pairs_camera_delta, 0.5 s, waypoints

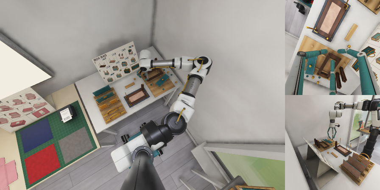R 12 -166 1126, -2 35 94, -49 -82 29, 40, tips 0 -26 200, 22 13 200, -23 13 199. Base. Camera 1155, 0 -36 -93

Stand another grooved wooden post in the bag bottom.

position x=+35 y=-167 z=+89 rotation rx=-0.6 ry=+1.2 rz=-1.0 grip=+1 index index_x=+0 index_y=+0 index_z=+0 middle middle_x=+0 middle_y=+0 middle_z=+0 | base forward=+0 left=+0 turn_left=+0.0
